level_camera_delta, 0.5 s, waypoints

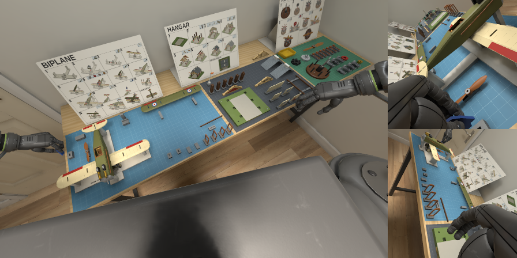R 385 378 276, 0 100 0, -95 1 30, 50, tips 13 8 104, 20 70 105, 5 70 105, -8 34 55, -18 33 50. L -558 550 196, 0 100 1, -88 0 -47, 0, tips 13 -32 104, 19 -44 106, 5 -44 105, -9 -34 49, -18 -33 44. Base. Head -12 62. Camera 1423, 0 88 47, 100 0 0

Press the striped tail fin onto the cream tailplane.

R500500500501500500501t500499500i500500500m501500500r500500499l500500500 L506492505499500499500t501491497i499506498m500505498r500499499l500499499 B500500500
